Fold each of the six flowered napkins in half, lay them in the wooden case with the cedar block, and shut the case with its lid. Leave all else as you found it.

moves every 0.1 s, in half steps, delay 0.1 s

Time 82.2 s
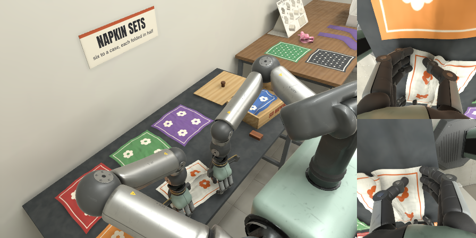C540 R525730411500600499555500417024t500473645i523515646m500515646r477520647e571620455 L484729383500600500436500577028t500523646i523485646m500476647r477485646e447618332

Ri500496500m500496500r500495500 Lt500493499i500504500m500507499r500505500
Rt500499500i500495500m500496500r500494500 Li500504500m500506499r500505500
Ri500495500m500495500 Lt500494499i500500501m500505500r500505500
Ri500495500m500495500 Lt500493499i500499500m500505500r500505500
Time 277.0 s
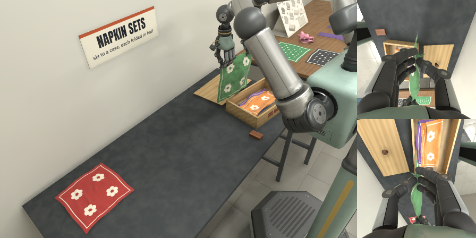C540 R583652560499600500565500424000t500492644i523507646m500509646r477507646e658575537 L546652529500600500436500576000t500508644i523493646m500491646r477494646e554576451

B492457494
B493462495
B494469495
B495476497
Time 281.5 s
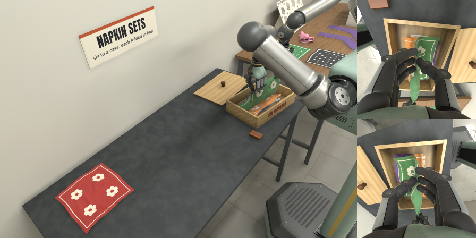C540 R623690556500600500562500421000t500492644i523507646m500509646r477507646e692589567 L584693527500600500439500579000t500508644i523493646m500491646r477494646e558592462

R520518475 L520518475
R519516477 L518516478
R514512480 L515512481e498502499
R511510484 L514510483
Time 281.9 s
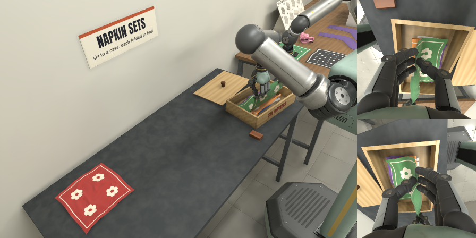C540 R626694551500600500562500421000t500492644i523507646m500509646r477507646e693591569 L588697522500600500439500579000t500508644i523493646m500491646r477494646e556594461

R511506488 L510506485
R509504491 L507504490
R505502493 L503502495
hold
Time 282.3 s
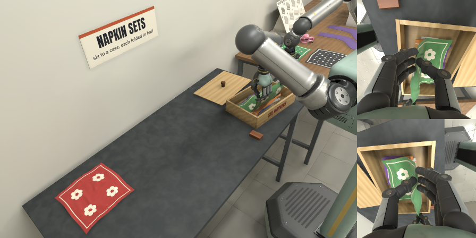C540 R628696549500600500562500421000t500492644i523507646m500509646r477507646e693591570 L590698519500600500439500579000t500508644i523493646m500491646r477494646e556594461

hold
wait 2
R500504500502500501500 L500502500
R498510503 L499508502
R497516505502500501500 L497516505502498501500
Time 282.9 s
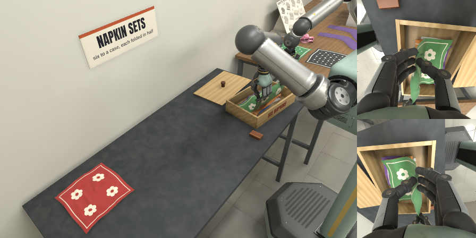C540 R628696549500600500562500421000t500492644i523507646m500509646r477507646e693592570 L590699519500600500439500579000t500508644i523493646m500491646r477494646e555594461

R493520507 L493520507
R490524510503500502500 L491524509503500502500
R488526514e482510502 L490526510
R488528514503500502500 L488526511503500502500
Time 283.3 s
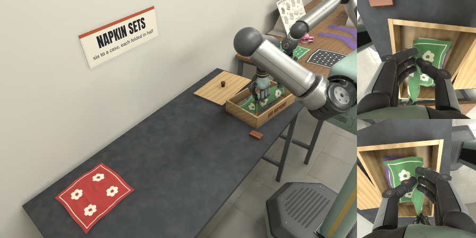C540 R626702552499600502562502421000t500492644i523507646m500509646r477507646e691594571 L588704521499600502438498579000t500508644i523493646m500491646r477494646e555597463

R485526514 L485524514503500502500
R484526516 L486522517
R483524520502500501500 L486520517502500501500
R484522523 L486520517
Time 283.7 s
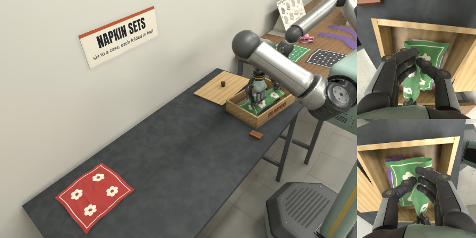C540 R622708555498600503561503421000t500492644i523507646m500509646r477507646e686597571 L585710525498600503438496579000t500508644i523493646m500491646r477494646e554600466

R483522520500500503500 L485518519502500501500
R483522520 L485518519e505510518
R483522520503500502500 L483518520502500501500
R482522522 L485518521
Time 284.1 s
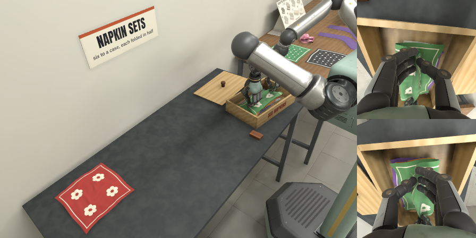C540 R619713560497600503561504421000t500492644i523507646m500509646r477507646e683601573 L581714529497600503438496579000t500508644i523493646m500491646r477494646e554603469

R481522523 L483520520502500501500
R484522523 L485520519
R487524518 L487520518
R491524509 L492520511
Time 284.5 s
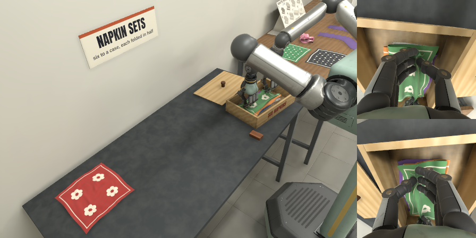C540 R614719566497600504561506421000t500492644i523507646m500509646r477507646e680605573 L577719534497600504438495579000t500508644i523493646m500491646r477494646e554606472

R495520504 L497520505e495526511
R499518502 L500518500e490530508
R500512500 L501512498e491524503
R503506500 L501506498e495518504
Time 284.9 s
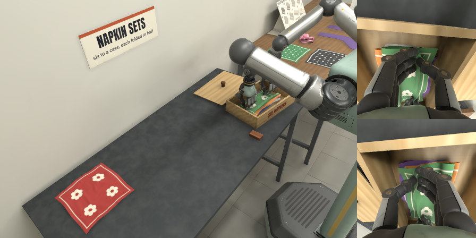C540 R613723567497600504561506421000t500492644i523507646m500509646r477507646e677609574 L576723535497600504438495579000t500508644i523493646m500491646r477494646e553611474

Le499506502
hold
hold
hold
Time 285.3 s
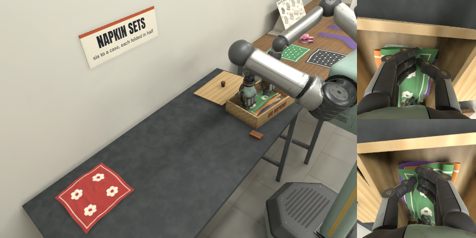C540 R613724567496600505561506421000t500492644i523507646m500509646r477506645e677609574 L576724535497600504438495579000t500508644i523493646m500491646r477494646e552612474

Lt500500499i500497501m500503499r500497501
Lt500516501m500500501
Lr500497501
Lt500517501m500499501
Lt500515500
Lt500511500
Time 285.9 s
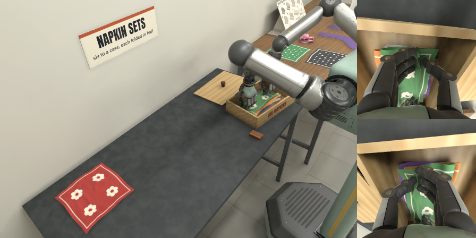C540 R613724567496600505561506421000t500492644i523507646m500509646r477506645e677609574 L576724535497600504438495579013t500522645i523491647m500491647r477491646e552612474

hold
hold
hold
hold
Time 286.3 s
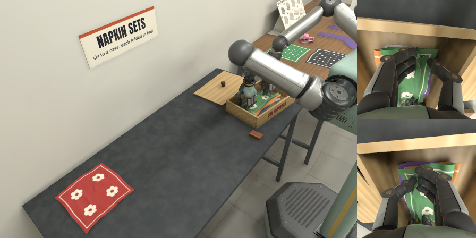C540 R613724567496600505561506421000t500492644i523507646m500509646r477506645e677609574 L576724535497600504438495579024t500532645i523491647m500491647r477491647e552612474

Rt500485501i500503501m500500501r500504501
hold
Rt500484501
Rt500484500
R501500498498500499500
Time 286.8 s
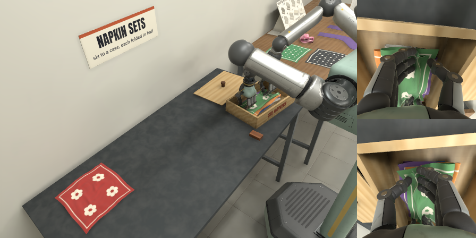C540 R613724567496600505561506421012t500479645i523509647m500509646r477508646e677609574 L576724535497600504438495579024t500533645i523491647m500491647r477491647e552612474

hold
hold
hold
hold
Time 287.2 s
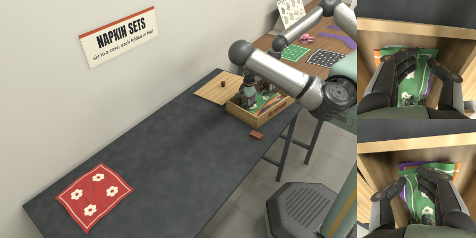C540 R613724567497600504561505421023t500468645i523509647m500509646r477509646e677609574 L576724535497600504438495579024t500533645i523491647m500491647r477491647e552612474

R502498497508500506500 L502498497507500505500
R502496497514500512500 L502496497512500511500
R503496495517500514500 L503494495517500514500
R502496497516500511500 L505494496515500513500
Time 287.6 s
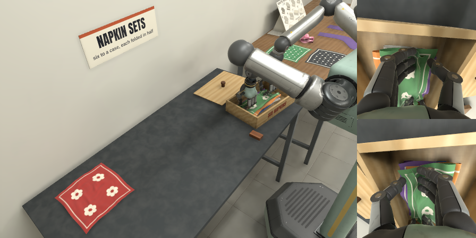C540 R613723567492599510561513422024t500468645i523509647m500509646r477509646e678609574 L576723535492599510439487578024t500533645i523491647m500491647r477491647e552612473

R502496497510500507500 L502496497510500507500
R501498498
hold
hold
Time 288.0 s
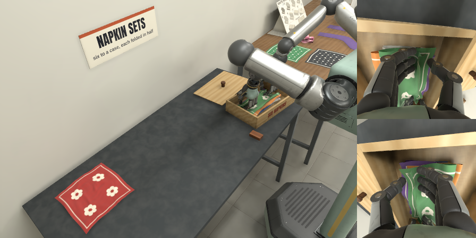C540 R613723567487598516560520423024t500468645i523509647m500509647r477509646e679608574 L577723535488598516440479577024t500533645i523491647m500491647r477491647e551611472

Lt500494500i500503499m500507496r500503499
Lt500484501
Lt500483500
Lt500483498m500502499
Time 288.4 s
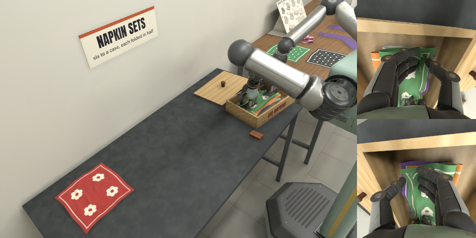C540 R614723567487598516560520423024t500468645i523509647m500509647r477509646e679608574 L577723535488598516440479577015t500528645i523492646m500495644r477492646e551611472

Lt500483497
hold
hold
hold
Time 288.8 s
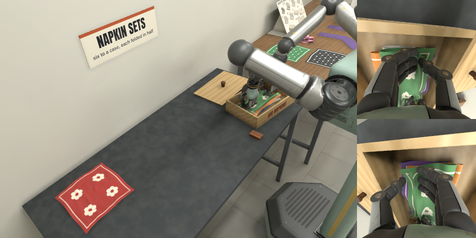C540 R613723567487598516560520423024t500468645i523509647m500509647r477509646e679608574 L577723535488598516440480577000t500512645i523493646m500494644r477493646e551611472

hold
Rt500509500i500497498m500493496r500497499
Rt500517500i500497499
Rt500517500
Rt500517498m500498499r500499500
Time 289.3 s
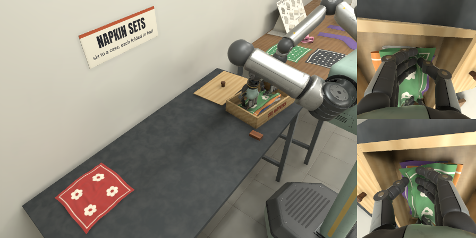C540 R613723567487598516560520423009t500477645i523507646m500504643r477507645e679608574 L577723535488598516440480577000t500511645i523493646m500493644r477493646e551611472

Rt500516497
hold
hold
hold
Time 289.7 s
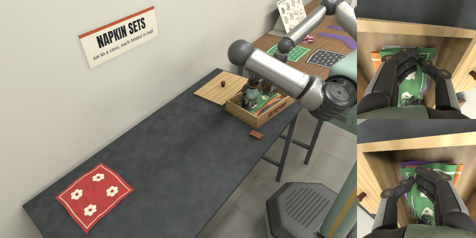C540 R613723567487598516560520423000t500489645i523507646m500506644r477506645e679608574 L577723535488598516440480577000t500511645i523493646m500493644r477493646e551611472

hold
R500490500 L502490501
R500482500 L499482502
R502476501 L499474502
R502474501 L499474502
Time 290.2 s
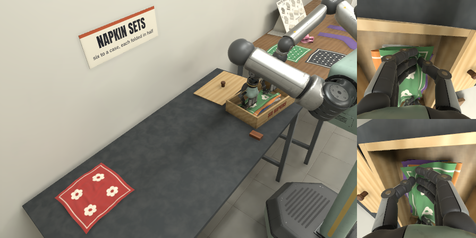C540 R613721567487598516560520423000t500489645i523507646m500506644r477506645e680607574 L576721535487598516440480577000t500511645i523493646m500493644r477493646e552610471

R499472502 L498474503
R499478502 L499478502
R500488500 L500488500
hold
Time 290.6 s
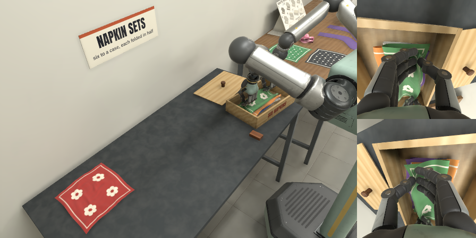C540 R613716567487598516560520423000t500489645i523507646m500506644r477506645e681604573 L576716536488598516440479577000t500511645i523493646m500493644r477493646e552607470

hold
hold
R499498502503500502500 L499498502503500502500
R497498505507500505500 L495498507507500505500
R495500507508500506500 L491498509507500507500
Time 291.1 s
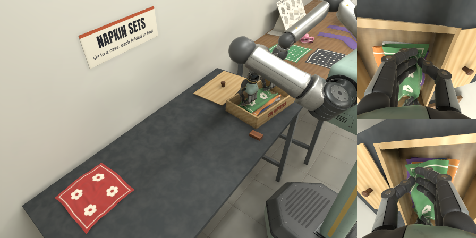C540 R613716568487598517560521423000t500489645i523507646m500506644r477506645e682604573 L575716537487598517440478577000t500511645i523493646m500493644r477493646e552607470

R493500510510500510500 L490500510509500509500
R492502511510500510500 L490502510511500508500
R493504510511500508500 L490506510511500508500
R491510509510498507500 L490510510510500507500
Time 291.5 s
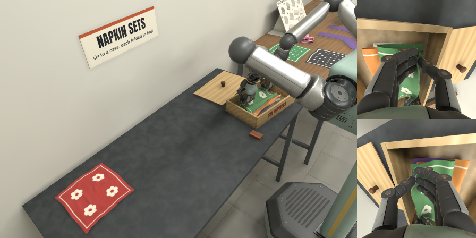C540 R611716570481595523558530425000t500489645i523506646m500506644r477506645e681604573 L573716539482595524441470575000t500511645i523493646m500493644r477493646e552608470

R493516507508500506500e495528511 L494516508508500506500
R498520503505500503500e497534515 L499520504
R503520500503500502500e498530513 L503520500502500504500
R506516495500500500500e499520509 L505514493502500501500
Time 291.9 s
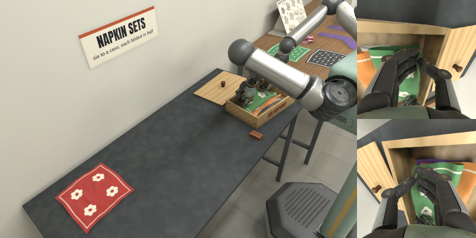C540 R609720572478593529557536427000t500489645i523506646m500506644r477506645e680608575 L571720541478593529443464573000t500511645i523493646m500493644r477493646e551610471

R508512489497500498500 L508512489497500498500e495518504
R508506489497500498500 L508506489e492522501
R507502490 L507504490497500498500e491518499
R505500493498500499500 Le494512498
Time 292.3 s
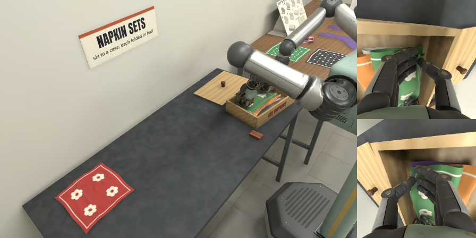C540 R611723570478594528558535426000t500489645i523506646m500506644r477506645e680611576 L573723540478594528443465574000t500511645i523493646m500493644r477493646e551613472

hold
hold
Lt500509500i500497501m500497502r500497501
Lt500515500
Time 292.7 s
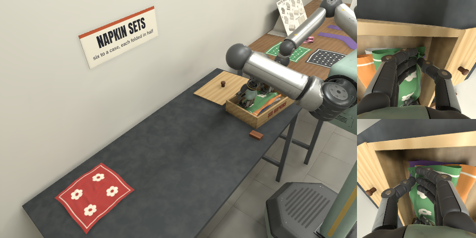C540 R611723570479594527558534426000t500489645i523506646m500506644r477506645e680611576 L573723539479594527442466574000t500511645i523493646m500493644r477493646e550614471

Lt500515500
Lt500512500
hold
hold
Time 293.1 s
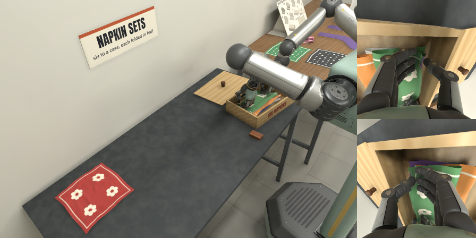C540 R611723570479594527558534426000t500489645i523506646m500506644r477506645e680611576 L573723539479594527442466574016t500524645i523491647m500491646r477491647e550614471

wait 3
Rt500485500i500503501m500503503r500503501
hold
Rt500484500
hold
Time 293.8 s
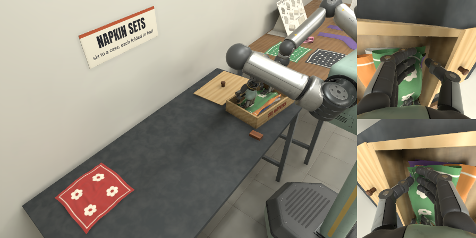C540 R611723570479594527558534426009t500482645i523508646m500508646r477508646e680611576 L573723539479594527442466574019t500528645i523491647m500491646r477491647e550614471

Rt500495500
hold
hold
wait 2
R503486500495500497500 L502484497495500497500
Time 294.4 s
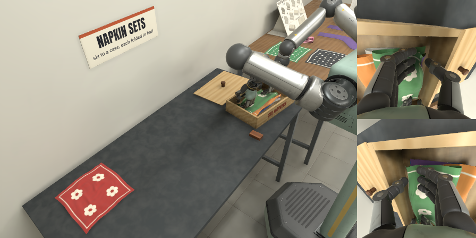C540 R611723570479594527558534426019t500472645i523509647m500509647r477509646e680611576 L573723539479594527442466574019t500528645i523491647m500491646r477491647e550614471

R504470498490500493500 L502470497490500493500
R502460497487500491500 L504460498488500489500
R500462493485500487500 L507460497485500487500
R495464487478500482500 L513462502478500482500
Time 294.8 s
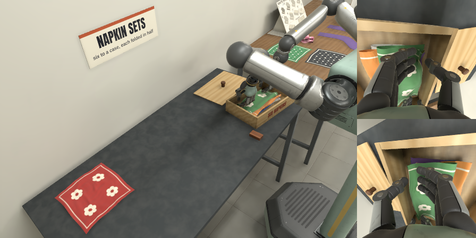C540 R611719569482596522559529425019t500472645i523509647m500509647r477509646e682608576 L573719539482596523441471576019t500528645i523491647m500491646r477491647e550612470

R491468482475500480500 L521468505474500482500
R490476479477500481500 L525476506477500481500
R492482477481500485500 L525482506481500485500
R496490485490500493500 L516492501
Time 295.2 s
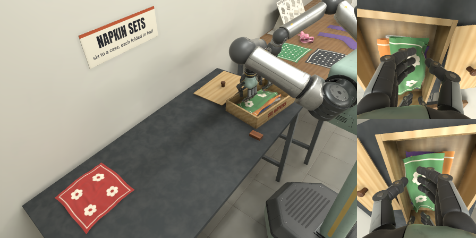C540 R610711566496600504562506422019t500472645i523509647m500509647r477509646e679607574 L577711540497600505438494579019t500528645i523491647m500491646r477491647e553609473

R500496493497500498500 L507496497497500498500
hold
hold
hold
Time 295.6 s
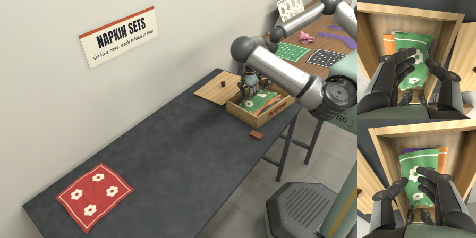C540 R609710564500600500562500421019t500472645i523509647m500509647r477509646e677607573 L579710540500600500438500579019t500528645i523491647m500491646r477491647e555609475

hold
L500500500
R502500501
L501500498
hold
R501498498
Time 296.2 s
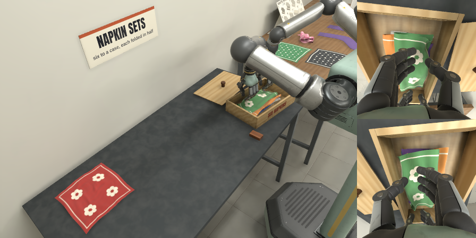C540 R609711564500600500562500421019t500472645i523509647m500509647r477509646e677607573 L579710540500600500438500579019t500528645i523491647m500491646r477491647e555609475

hold
R500500497 L501500498
R498504499502500501500 L502504501502500501500
R497512498503500502500 L500512503503500502500
R497518498503500502500 L503518502503500502500
R498522496503500502500 L504522501502500504500
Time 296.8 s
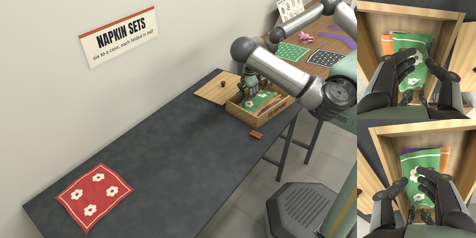C540 R609712564499600501562501421019t500472645i523509647m500509647r477509646e676608573 L579712540500600501438499579019t500528645i523491647m500491646r477491647e554610476

R498522496504500505500 L503522500504500505500
R499524494 L503524500e500510507
R501524496503500502500 L502526497503500502500e500512507
R503526495 L503524495e498514506
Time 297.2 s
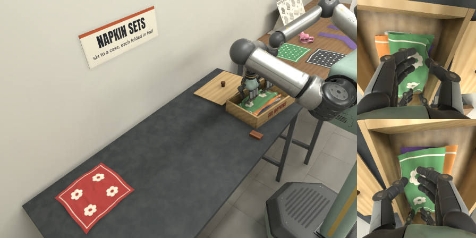C540 R608716564497600503562504421019t500472645i523509647m500509647r477509646e675610574 L580716541497600503439496579019t500528645i523491647m500491646r477491647e554612477

R506524492 L506522492e497518505
R509516487 L511518488e498512503
R514510483 L514510483
R518504481 L517502480
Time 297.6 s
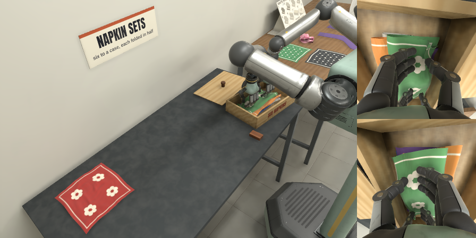C540 R608722563497600504562505422019t500472645i523509647m500509647r477509646e674613574 L580722540497600504439495579019t500528645i523491647m500491646r477491647e554615478

R517500480 L517500480
R514498483e501494498 L513498482
R512498486 L510498485
R507498490 L507498493
